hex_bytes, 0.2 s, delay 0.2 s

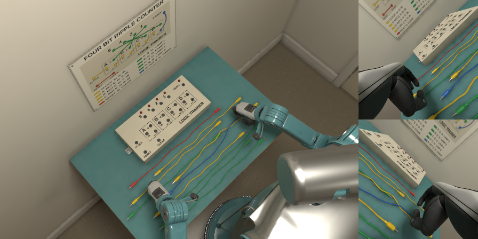R 249 1295 527, 0 100 0, -68 0 73, 4, tips 18 33 106, 18 61 108, 6 43 74. L -73 1294 225, 0 100 0, 68 0 -74, 4, tips 18 -33 107, 18 -60 107, 6 -44 74. Base. Camera 1387, 0 93 38, 100 0 0

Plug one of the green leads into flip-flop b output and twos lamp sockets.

7E3659940800800800F548008008008008008008008008008189A294D800800800F4F800800800800800800800800800800800800
